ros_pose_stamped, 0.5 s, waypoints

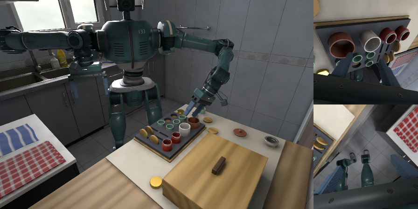R 367 -200 246, 0 0 -100, -1 -100 0, 110. L 438 217 117, -7 -53 -84, 38 -80 47, 59. Base. Camera 1050 -77 534, -86 19 -48, 23 97 -3
right_pose: {position: {x: 0.3675, y: -0.2002, z: 0.2456}, orientation: {x: 1.000, y: -0.004, z: 0.001, w: 0.001}}
right_gripper: {position: 0.1100}
left_pose: {position: {x: 0.4379, y: 0.2174, z: 0.1167}, orientation: {x: 0.944, y: 0.175, z: -0.087, w: 0.267}}
left_gripper: {position: 0.0590}
base: {forward: 0.0000, left: 0.0000, turn_left: 0.000}

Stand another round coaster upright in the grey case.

right_pose: {position: {x: 0.3674, y: -0.2003, z: 0.2453}, orientation: {x: 1.000, y: -0.004, z: 0.001, w: 0.001}}
left_pose: {position: {x: 0.4536, y: 0.2985, z: 0.1002}, orientation: {x: 0.819, y: 0.436, z: -0.262, w: 0.266}}
base: {forward: 0.0000, left: -0.0001, turn_left: 0.000}
